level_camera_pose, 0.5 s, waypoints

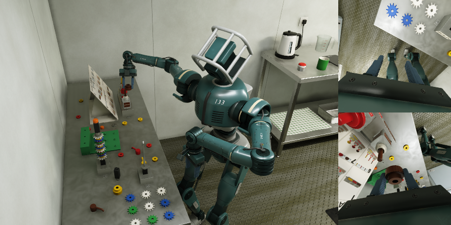R -279 927 1693, -2 91 -41, 100 0 -6, 46. L 106 967 955, -1 100 0, -49 0 87, 60. Base. Camera 1157, 0 56 83, 100 0 0
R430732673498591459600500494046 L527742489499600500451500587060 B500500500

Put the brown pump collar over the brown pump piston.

R430734676498591460600500495037
